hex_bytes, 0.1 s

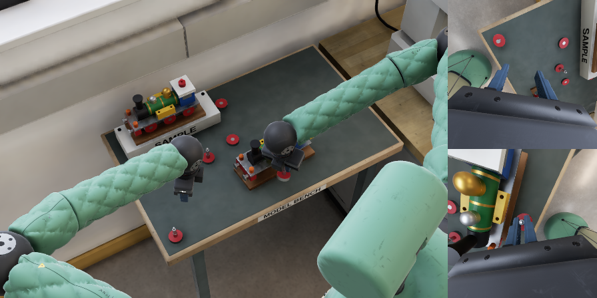R 120 1461 988, 12 97 22, 88 0 -47, 9. L -157 1375 869, -9 98 16, 11 -15 98, 55. Base. Camera 1552, -3 81 59, 100 4 0

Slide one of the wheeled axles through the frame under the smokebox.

81E7FF7AE7FB711800FF079F83A7F779C82D8DA7FA800800800
